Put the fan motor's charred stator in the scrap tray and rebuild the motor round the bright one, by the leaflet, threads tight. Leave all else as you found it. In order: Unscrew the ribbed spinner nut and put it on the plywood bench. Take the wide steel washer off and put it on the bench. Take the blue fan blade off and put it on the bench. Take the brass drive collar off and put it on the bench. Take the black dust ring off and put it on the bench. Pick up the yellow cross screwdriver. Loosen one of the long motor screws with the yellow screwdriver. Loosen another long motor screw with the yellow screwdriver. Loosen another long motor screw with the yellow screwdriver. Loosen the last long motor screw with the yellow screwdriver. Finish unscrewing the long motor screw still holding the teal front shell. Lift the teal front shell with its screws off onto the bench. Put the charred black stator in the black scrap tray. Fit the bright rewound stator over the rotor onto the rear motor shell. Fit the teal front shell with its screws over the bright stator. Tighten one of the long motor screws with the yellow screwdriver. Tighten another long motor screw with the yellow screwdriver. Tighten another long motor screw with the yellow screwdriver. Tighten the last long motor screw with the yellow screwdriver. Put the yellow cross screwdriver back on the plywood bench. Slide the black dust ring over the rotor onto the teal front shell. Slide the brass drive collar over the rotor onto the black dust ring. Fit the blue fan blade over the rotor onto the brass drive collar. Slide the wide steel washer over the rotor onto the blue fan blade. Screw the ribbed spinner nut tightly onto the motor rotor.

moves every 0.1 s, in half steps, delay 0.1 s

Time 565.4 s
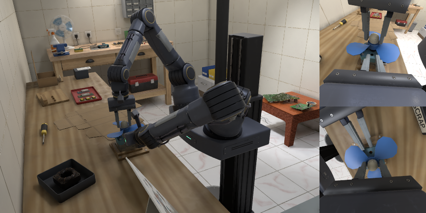C522 R454629513500600500409500458039e477525574 L460635502456541580588500548016e539567420

R501498502500392500500
R501498502500392500500e474516519
R501498502500390500500
R501500502500394500500
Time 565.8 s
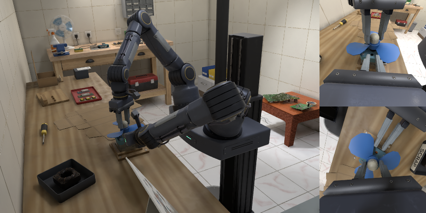C522 R454629513500600500467500406039e472528577 L460635502456541580588500548016e539567420

R502500501500392500500
R502500501500392500500
R501498502498396501500e475520517
R501498502498392501500
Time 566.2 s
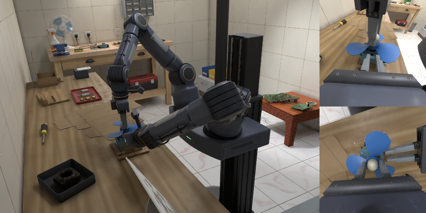C522 R454629513500600500545500411039e468532581 L460635502456541580588500548016e539567420

R501498502501402502462
R502498501501436502500
R502500501500476500500
hold
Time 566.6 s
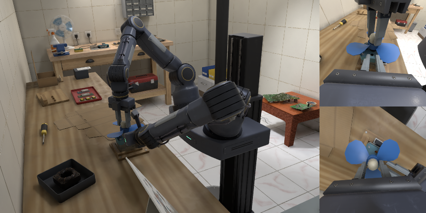C522 R454629513500600500586500450032e465534582 L460635502456541580588500548016e539567420

hold
hold
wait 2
R501500502500544500500
R501502502500588500500e512490489
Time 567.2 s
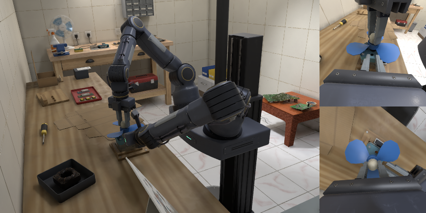C522 R454629513500600500584500447029e466533582 L460635502456541580588500548016e539567420

R502502501500604500500
R502502501500606500500
R502502499499606498500
R500502500498608499500
